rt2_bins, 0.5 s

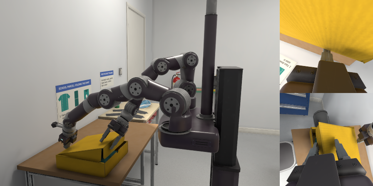R 425 66 139, 44 49 -75, 87 -3 50, 55. L 692 40 80, 42 -35 -84, 18 94 -30, 0. Base. Camera -45 1015 580, 29 -94 -16, -96 -29 0

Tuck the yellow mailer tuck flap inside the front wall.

0 125 128 121 129 121 128 107 128 128 128 128 128 128 242 128 128 128
